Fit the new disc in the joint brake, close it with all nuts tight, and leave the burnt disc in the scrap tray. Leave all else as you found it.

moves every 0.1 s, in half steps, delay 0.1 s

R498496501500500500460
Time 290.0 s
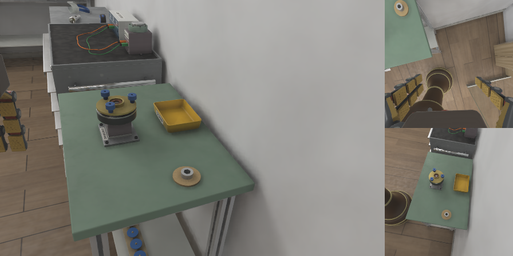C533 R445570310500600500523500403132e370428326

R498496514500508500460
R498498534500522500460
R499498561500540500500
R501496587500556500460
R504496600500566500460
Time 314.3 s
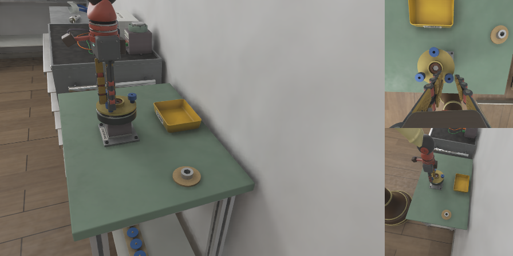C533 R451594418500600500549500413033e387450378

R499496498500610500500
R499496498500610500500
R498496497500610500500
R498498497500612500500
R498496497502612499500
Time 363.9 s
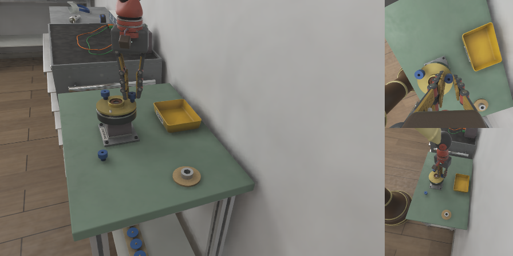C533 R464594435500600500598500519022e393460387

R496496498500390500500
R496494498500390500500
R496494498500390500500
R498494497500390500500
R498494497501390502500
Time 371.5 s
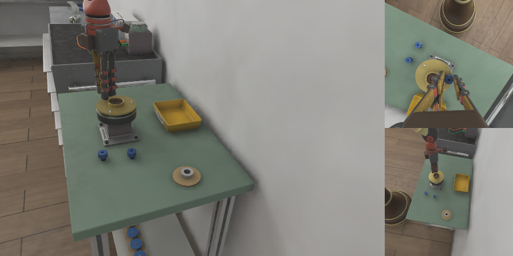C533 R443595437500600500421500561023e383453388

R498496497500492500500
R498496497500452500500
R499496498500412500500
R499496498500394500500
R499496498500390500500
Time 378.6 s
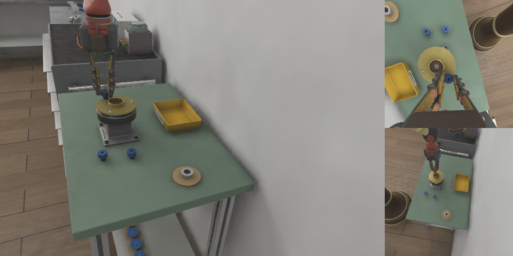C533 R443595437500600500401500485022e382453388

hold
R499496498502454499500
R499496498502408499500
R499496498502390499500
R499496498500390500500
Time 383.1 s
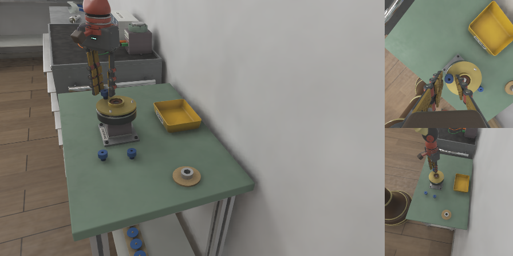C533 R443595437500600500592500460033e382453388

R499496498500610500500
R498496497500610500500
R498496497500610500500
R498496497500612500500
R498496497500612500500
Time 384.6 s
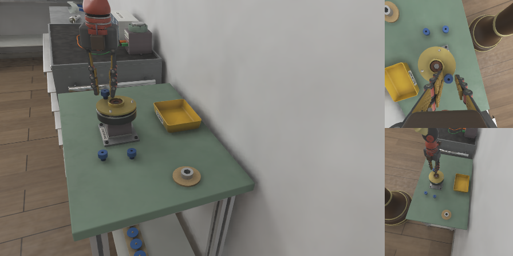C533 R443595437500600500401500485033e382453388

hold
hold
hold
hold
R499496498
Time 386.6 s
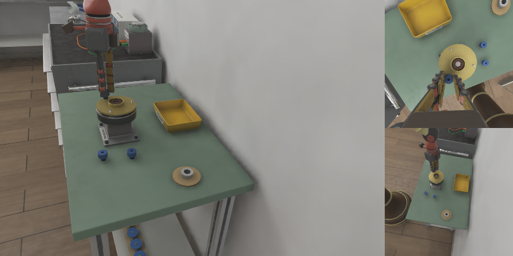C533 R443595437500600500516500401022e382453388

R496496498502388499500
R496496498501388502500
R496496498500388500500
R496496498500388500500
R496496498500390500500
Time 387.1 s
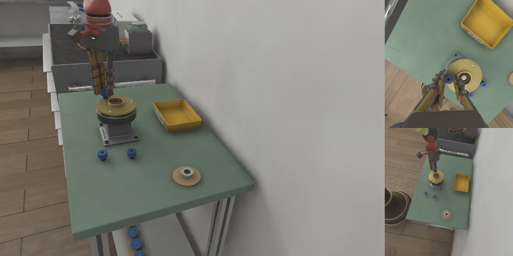C533 R443595437500600500593500464022e382453388

R496496498500390500500
R498496497500390500500
R498496497500388500500
R498496497500388500500
R498496497500390500500
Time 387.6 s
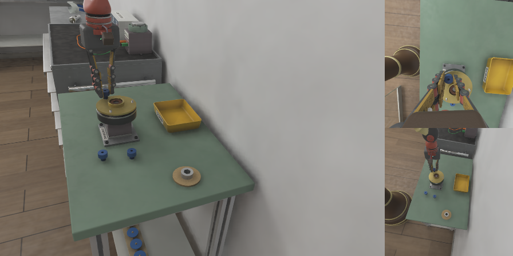C533 R443595437500600500578500563022e382453388

R498496497500390500500
R498496497500390500500
R498496497500388500500
R498496497500396500511
R498496497500436500500
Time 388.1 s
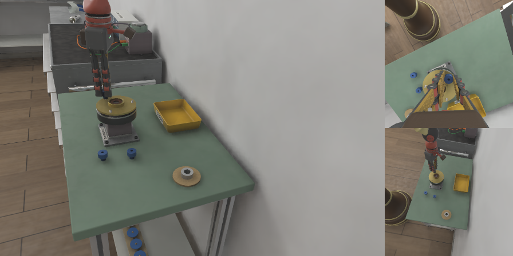C533 R443595437500600500496500600022e382453388

R498496497500478500500
R498496497500496500500
hold
hold
R499496498500508500500
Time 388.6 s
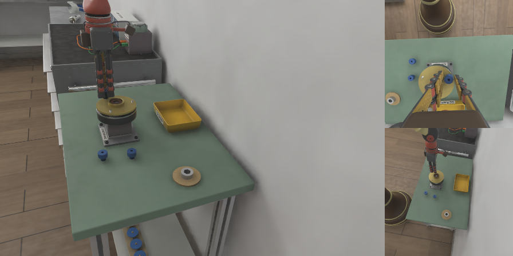C533 R443595437500600500458500591033e382453388

R499496498500546500500
R498496497500588500500
R498496497500608500500
R499496496500610500500
R500496497500610500500
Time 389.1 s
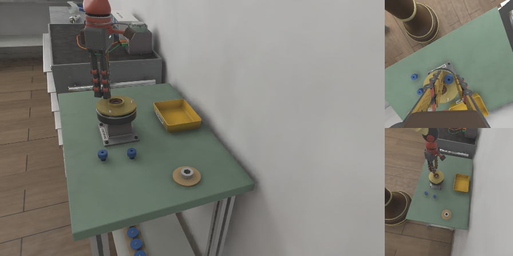C533 R443595437500600500500500600033e382453388

R499496498500612500500
R498496497500612500500
R498496497500610500500
R498496497500610500500
R498496497500610500500
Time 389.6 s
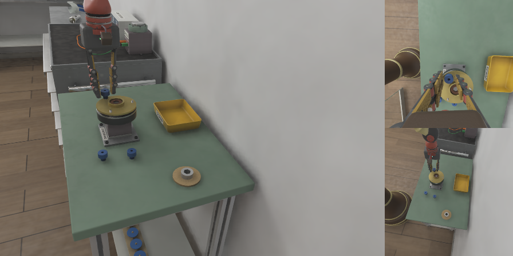C533 R443595437500600500591500541033e382453388

R498496497500610500500
R499496498500612500500
R499496498500612500500
R498496497500610500500
R498496497500610500500
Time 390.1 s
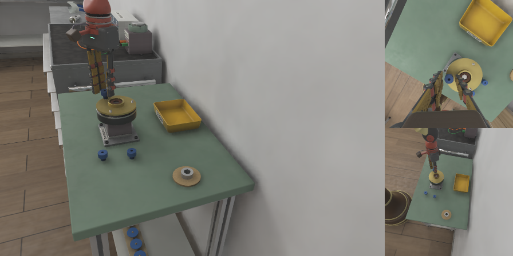C533 R443595437500600500581500442033e382453388

R498496497500610500500
R499496498500610500500
R499496498500610500500
R498496497500610500500
R498496497500612500500
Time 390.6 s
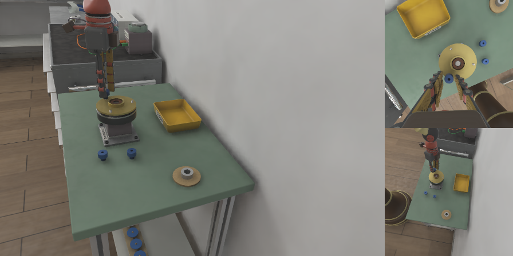C533 R443595437500600500502500400033e382453388

R498496497500612500500
R498496497500610500500
R498498497500610500500
R499496498500604500500
R499496498500564500500
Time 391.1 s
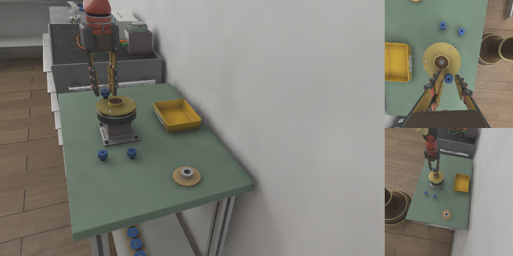C533 R443595437500600500410500457033e382453388

R498496497500522500500
hold
R498496497502500499467
hold
hold
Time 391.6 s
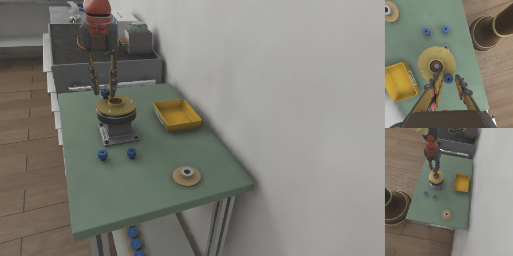C533 R443595437500600500401500485033e382453388

hold
hold
R498496497
hold
hold
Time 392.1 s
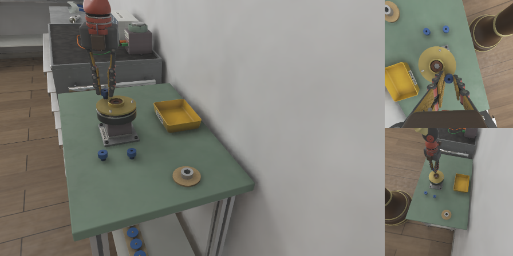C533 R443595437500600500401500485023e382452388

hold
hold
R498496497500454500500
R498496497500408500500
R498496497500390500500
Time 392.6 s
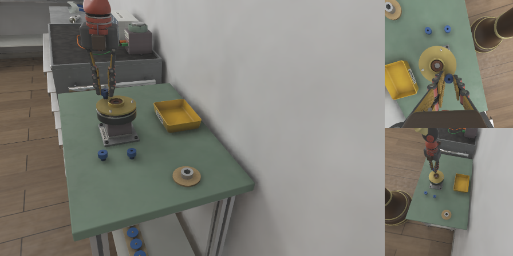C533 R443595437500600500402500481022e382452388

R498496497500390500500
R498496497500390500500
R498496497500388500500
R498496497500388500500
R498496497500390500500
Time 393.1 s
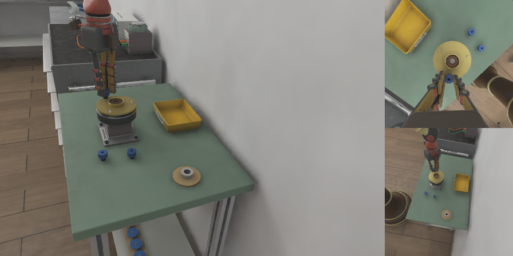C533 R443595437500600500475500403022e382453388

R498496497500390500500
R498496497500390500500
R498496497500388500500
R499496498500388500500
R499496498500390500500
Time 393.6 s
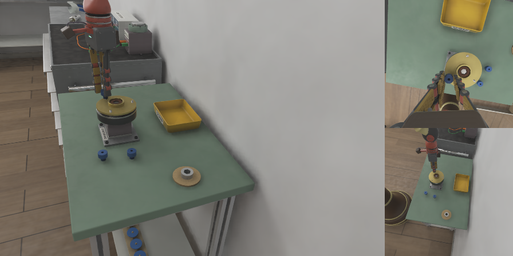C533 R443595437500600500563500423022e382452388

R498496497501390502500
R498496497501388502500
R498496497500388500500
R498496497500390500500
R498496497500390500500
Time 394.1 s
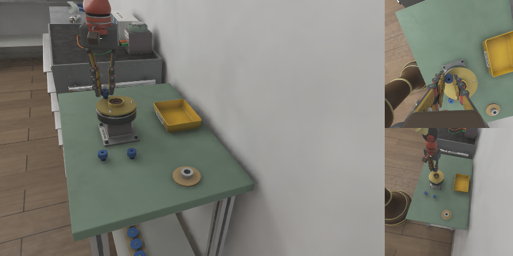C533 R443595437500600500597500526022e382452388

R498496497500390500500
R496496498500390500500
R496496498500388500500
R496496498501388502500
R496496498501390502500
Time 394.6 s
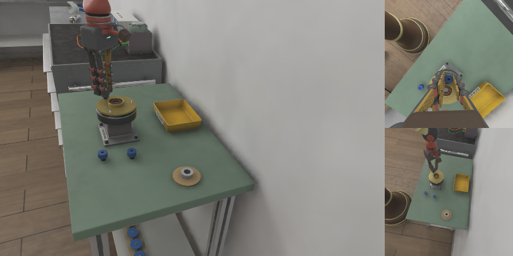C533 R443595437501600500527500596022e382452388

R496496498500398500511
R496496498500434500500
hold
hold
R498496497
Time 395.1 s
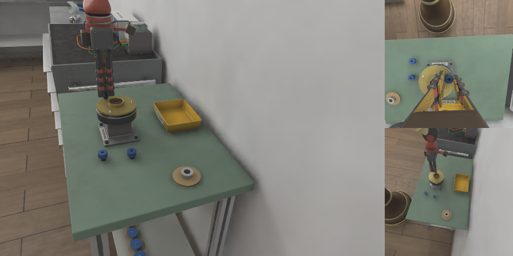C533 R443594437500600500458500591022e382452388

hold
R500496497500508500500
R500496497500546500500
R499496498500586500500
R498496497500606500500
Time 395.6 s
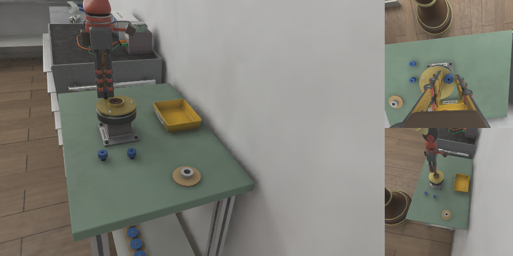C533 R443594437500600500464500593033e382453388

R498496497500610500500
R498496497500610500500
R498496497500610500500
R498496497500610500500
R498496497500610500500
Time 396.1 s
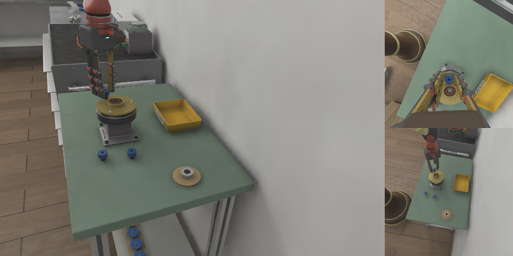C533 R443594437500600500566500575033e382452388

R499496498499610498500
R499496498499610498500
R499496498500610500500
R498496497500610500500
R499496496500610500500
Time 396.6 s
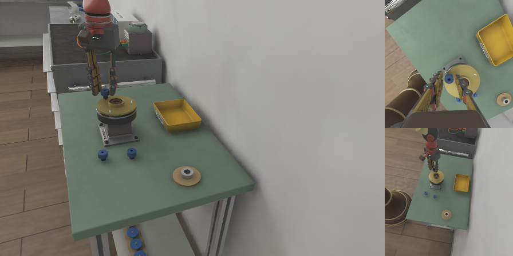C533 R443594437500600500598500481033e382452388

R498496497500610500500
R498496497500610500500
R498496497500610500500
R499496498500610500500
R499496498500610500500
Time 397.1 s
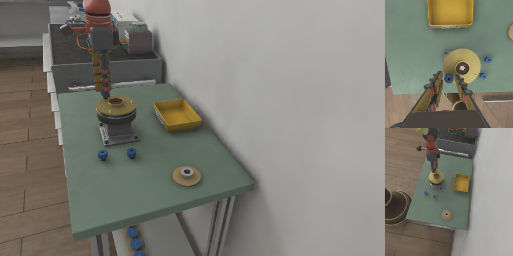C533 R443594437500600500544500410033e382452388

R498496497500608500500
R498498497502608499500
R498496497502610499500
R498496497500610500500
R499496498500610500500
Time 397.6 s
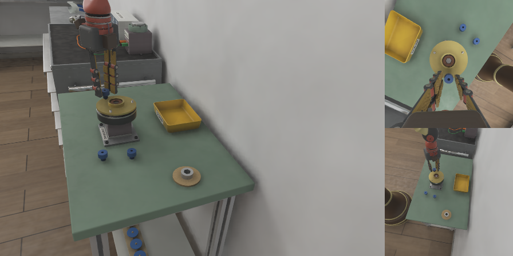C533 R443595437500600500437500422033e382452388

R499496498500610500500
R498496497500610500500
R498496497500602500500
R498496497500564500500
hold
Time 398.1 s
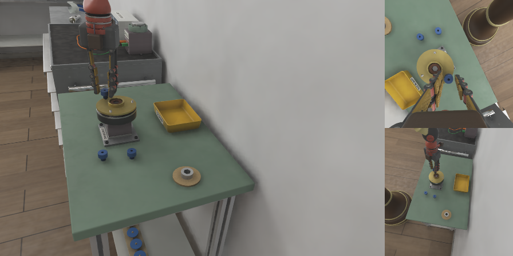C533 R443595437500600500401500512033e382452388

R499496498500504500500
R499496498500500500467
hold
hold
hold
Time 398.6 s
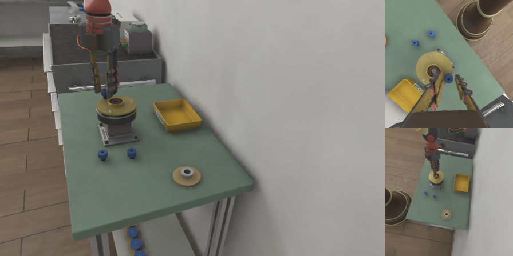C533 R443594437500600500402500522033e382453388

hold
hold
hold
hold
hold
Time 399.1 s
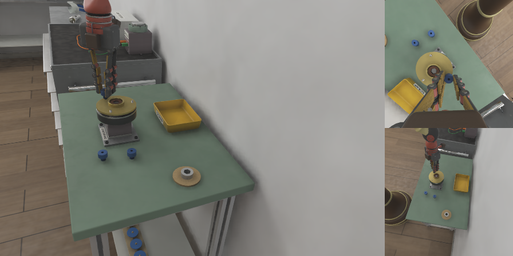C533 R443594437500600500402500522022e382453388

hold
R498496497500454500500
R498496497502408499500
R498496497502392499500
R498496497500392500500
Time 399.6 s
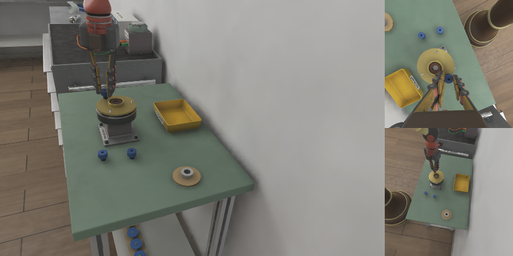C533 R443594437500600500401500488022e382452388

R498496497500390500500
R498496497502390499500
R498496497502390499500
R498496497500390500500
R499496498500390500500
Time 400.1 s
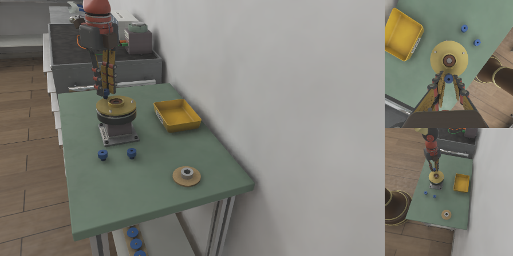C533 R443594437500600500458500409022e382452388

R499496498500390500500
R499496498500390500500
R499496498501390502500
R499496498501390502500
R498496497500390500500
